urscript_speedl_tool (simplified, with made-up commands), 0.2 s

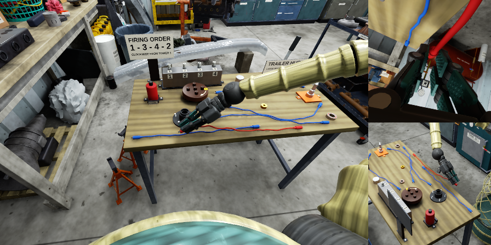R 7 523 482, -78 59 -20, 32 10 -94, 15. Base. Camera 619, 0 72 69, 100 0 0

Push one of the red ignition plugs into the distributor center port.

speedl(in_tool([-0.141, 0.002, 0.002, -0.28, 0.22, -0.64]), a=5)
rq_move(254)
set_base([0.000, 0.000, 0.00])
